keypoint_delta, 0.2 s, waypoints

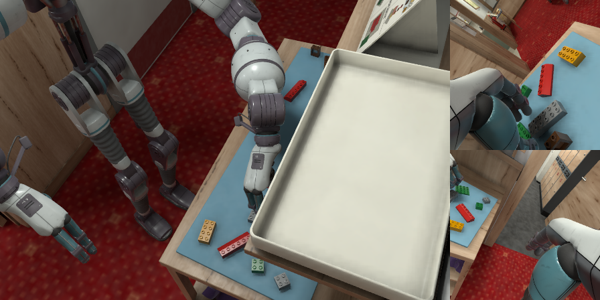R -463 848 413, 1 100 0, 79 -1 -61, 119, tips 21 -14 152, 30 130 154, 6 130 155. L 3 1004 558, 28 94 -18, 42 5 91, 41, tips 22 -27 153, 34 -88 155, 9 -88 155. Base. Camera 1096, -10 80 59, 99 12 0

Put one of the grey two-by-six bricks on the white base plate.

R500500500500500501500499501t500500500i500500500 L499502495503498491504498501t500499500i499499500m500499500 B500500500
